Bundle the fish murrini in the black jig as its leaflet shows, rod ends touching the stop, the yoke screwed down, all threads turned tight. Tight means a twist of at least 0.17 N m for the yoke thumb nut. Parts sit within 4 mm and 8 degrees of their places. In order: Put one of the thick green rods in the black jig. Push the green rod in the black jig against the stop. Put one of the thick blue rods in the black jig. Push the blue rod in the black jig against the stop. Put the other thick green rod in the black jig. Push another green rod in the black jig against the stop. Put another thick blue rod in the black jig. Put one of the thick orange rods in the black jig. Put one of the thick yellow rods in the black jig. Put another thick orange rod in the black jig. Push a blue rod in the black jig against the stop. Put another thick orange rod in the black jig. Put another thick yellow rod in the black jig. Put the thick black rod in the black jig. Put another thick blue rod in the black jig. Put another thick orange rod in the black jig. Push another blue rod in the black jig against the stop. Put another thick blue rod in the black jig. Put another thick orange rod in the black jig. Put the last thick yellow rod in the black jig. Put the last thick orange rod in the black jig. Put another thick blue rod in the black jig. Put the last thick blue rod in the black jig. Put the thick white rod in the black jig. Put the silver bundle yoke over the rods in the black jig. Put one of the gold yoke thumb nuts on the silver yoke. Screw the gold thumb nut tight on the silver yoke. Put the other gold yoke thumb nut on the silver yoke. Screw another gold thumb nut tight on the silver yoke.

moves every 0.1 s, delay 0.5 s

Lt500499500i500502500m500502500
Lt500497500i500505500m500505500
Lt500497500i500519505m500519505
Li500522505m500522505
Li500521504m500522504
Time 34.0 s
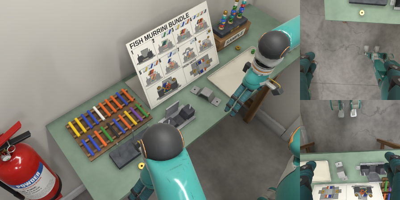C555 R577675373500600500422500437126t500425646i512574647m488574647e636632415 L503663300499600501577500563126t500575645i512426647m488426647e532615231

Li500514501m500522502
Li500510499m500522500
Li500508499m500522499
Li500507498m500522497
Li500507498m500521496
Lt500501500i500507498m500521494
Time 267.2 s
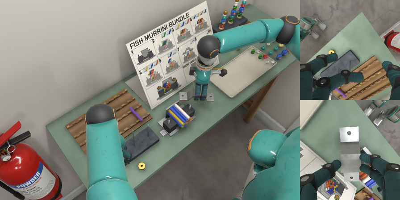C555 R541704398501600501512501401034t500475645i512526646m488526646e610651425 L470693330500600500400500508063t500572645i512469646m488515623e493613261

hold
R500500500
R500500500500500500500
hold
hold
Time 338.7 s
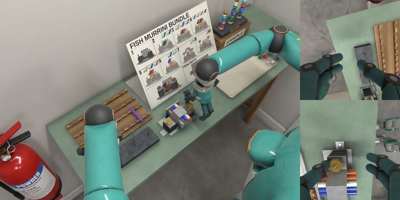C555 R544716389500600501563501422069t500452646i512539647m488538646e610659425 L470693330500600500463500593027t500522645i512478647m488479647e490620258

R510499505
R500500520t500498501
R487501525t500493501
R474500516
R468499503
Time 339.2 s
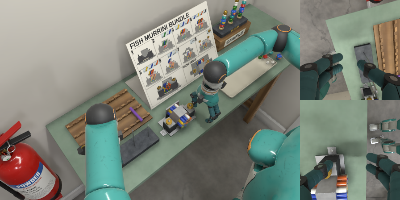C555 R550716386500600500562500422057t500465645i512539647m488538646e613660426 L470693330500600500463500593027t500522645i512478647m488479647e490620258

R479500498t500498500
R493500499
hold
hold
R496501490
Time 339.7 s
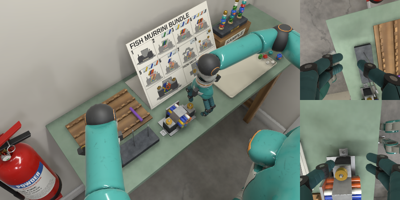C555 R542716394500600500563499422060t500461645i512539647m488538646e609659425 L470693330500600500463500593027t500522645i512478647m488479647e490620258

R494501480
R500500483
R508500492
R512500501e509497506
R512500505
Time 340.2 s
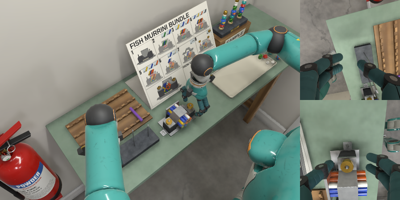C555 R539716392500600500563500422061t500460645i512539647m488538646e607659423 L470693330500600500463500593027t500522645i512478647m488479647e490620258

R513501504t500504500
R514500500t500507500
R513500495t500509500
R511501491t500511500
R509501487t500513499
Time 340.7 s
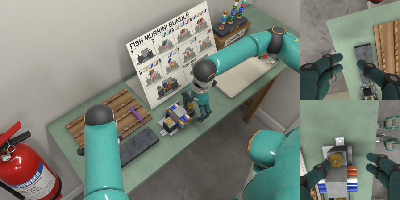C555 R542716388499600500563501423067t500455646i512539647m488538646e608659424 L470693330500600500463500593027t500522645i512478647m488479647e490620258

R509500485499499500500t500515499
R511500492t500516499
R510499505
R501500520t500499500
R487500525t500494501
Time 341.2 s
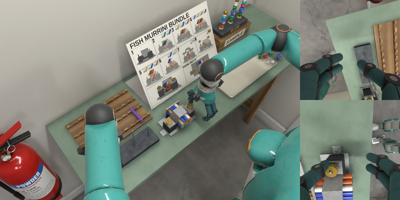C555 R548716388500600501562501421069t500452646i512539647m488538646e611659426 L470693330500600500463500593027t500522645i512478647m488479647e490620258

R474500516
R467500502t500496500
R474500488t500498500
R487500481
R500500485
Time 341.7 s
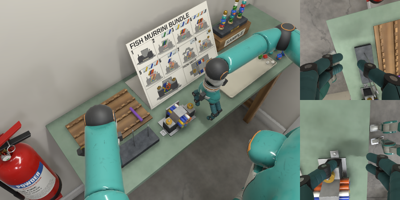C555 R549716393500600500563500422057t500464645i512539647m488538646e615659427 L470693330500600500463500593027t500522645i512478647m488479647e490620258

R509500492
R512501500
R512501505
R513501504
R514500500t500506500
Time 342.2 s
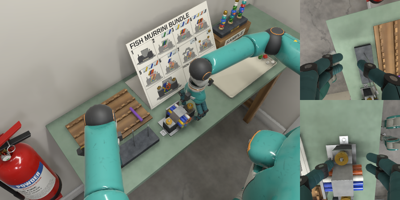C555 R539716388500600500563500422061t500460646i512539647m488538646e605659422 L470693330500600500463500593027t500522645i512478647m488479647e490620258

R513500495t500508500
R511500491t500511499
R509500487t500513499
R509500485t500515499
R510500492t500515499
